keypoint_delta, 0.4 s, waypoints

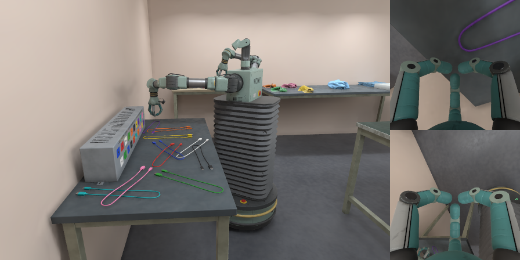R 230 217 2318, -23 93 29, 58 37 -73, 13, tips 0 -14 133, 12 7 133, -12 7 133. L -312 447 1806, 0 100 0, -2 0 -100, 12, tips 0 14 133, 12 -7 132, -12 -7 132. Base. Camera 487, 0 30 95, 100 2 0

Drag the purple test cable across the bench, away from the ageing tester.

R500500500497498503502501496t500500500i500500500m500500500 L517535476500500496500500506t500503500i502498500m498498500 B500500500
